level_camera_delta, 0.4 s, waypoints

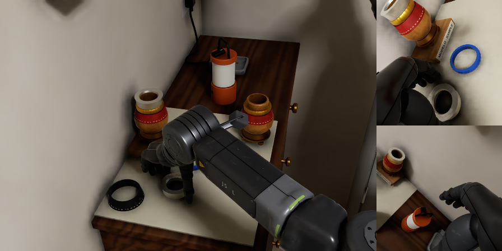R 142 316 894, 0 100 0, -100 0 9, 96, tips 15 -12 123, 21 106 124, 4 106 125, -13 107 122, -28 104 102. L -54 598 608, 0 100 0, 50 0 -87, 83, tips 15 2 124, 21 -96 126, 4 -96 125, -12 -96 122, -27 -97 106. Camera 622, -3 60 80, 100 5 0

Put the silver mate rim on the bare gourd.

R500500500500500500500 L500502500500500500490t500495500i500504500m500505500r500505500l500504502
